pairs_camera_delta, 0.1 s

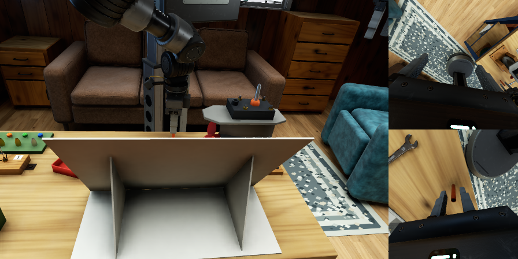R -66 -9 813, -9 84 54, 2 -54 84, 30. L 554 -291 759, -8 84 54, -79 27 -55, 110. Base. Camera 484, 8 -84 -54

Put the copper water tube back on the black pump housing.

R: position x=+0 y=+0 z=+0 rotation rx=+0.0 ry=+0.1 rz=+0.0 grip=-30 | L: position x=+0 y=+0 z=+0
